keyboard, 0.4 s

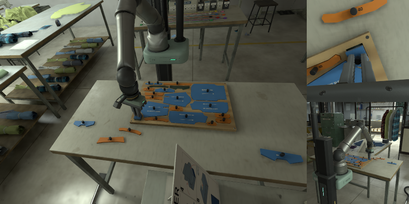R -150 571 497, 0 100 0, -88 0 48, 10. Base. Camera 616, -9 71 70, 99 12 0

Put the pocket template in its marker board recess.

> f2 x10
